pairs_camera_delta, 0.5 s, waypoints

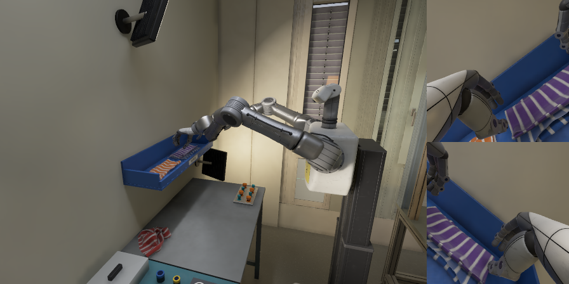R -129 -36 1629, -36 88 31, -92 -39 3, 28, tips 15 29 134, 25 72 135, 6 73 135, -12 73 131. L -195 19 1439, -33 86 39, 87 44 -23, 28, tips 15 -28 134, 25 -72 135, 7 -73 135, -11 -74 131. Base. Camera 831, -1 -96 -28

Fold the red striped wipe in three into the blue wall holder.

R: position x=+61 y=-27 z=-34 rotation rx=-6.5 ry=-0.9 rz=+1.8 grip=-1 thumb thumb_x=+0 thumb_y=+0 thumb_z=+0 index index_x=+0 index_y=+0 index_z=+0 middle middle_x=+0 middle_y=+0 middle_z=+0 ring ring_x=+0 ring_y=+0 ring_z=+0 | L: position x=+62 y=-9 z=-66 rotation rx=-0.3 ry=-0.3 rz=+0.9 grip=+11 thumb thumb_x=-1 thumb_y=+5 thumb_z=+0 index index_x=+0 index_y=-6 index_z=+0 middle middle_x=+0 middle_y=-5 middle_z=+0 ring ring_x=+0 ring_y=-5 ring_z=+0 | base forward=+0 left=+0 turn_left=+0.0
